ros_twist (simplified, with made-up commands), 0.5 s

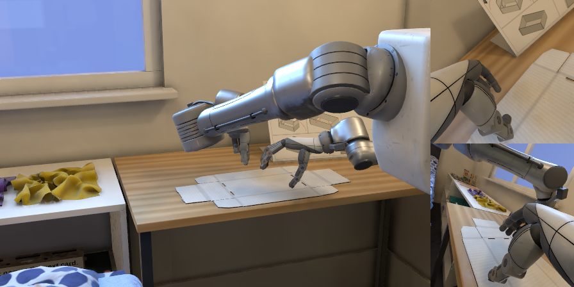R 539 149 834, 12 51 -85, 58 66 47, 77, tips 11 3 134, 25 96 135, 6 97 136, -11 97 131. L 757 161 806, -15 -10 -98, -91 40 10, 31, tips 14 -18 123, 16 -83 125, 7 -47 80, -11 -43 71. Base. Camera -709 713 1305, 92 -28 -27, -29 -96 -1

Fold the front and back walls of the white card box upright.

right_twist: {linear: {x: -0.023, y: 0.008, z: -0.012}, angular: {x: 0.16, y: 0.06, z: -0.01}}
right_gripper: {position: 0.063}
right_thumb: {thumb_x: 0.002, thumb_y: 0.008, thumb_z: 0.000}
right_index: {index_x: 0.000, index_y: -0.010, index_z: 0.000}
right_middle: {middle_x: 0.000, middle_y: -0.008, middle_z: 0.000}
right_ring: {ring_x: 0.000, ring_y: -0.011, ring_z: 0.000}
left_twist: {linear: {x: 0.044, y: -0.040, z: -0.014}, angular: {x: -0.07, y: 0.13, z: 0.09}}
left_gripper: {position: 0.025}
left_thumb: {thumb_x: 0.001, thumb_y: -0.003, thumb_z: -0.003}
left_index: {index_x: 0.001, index_y: 0.004, index_z: 0.001}
left_middle: {middle_x: 0.000, middle_y: 0.000, middle_z: 0.000}
left_ring: {ring_x: 0.002, ring_y: 0.000, ring_z: 0.000}
cmd_vel: {linear: {x: 0.000, y: 0.000}, angular: {z: 0.000}}
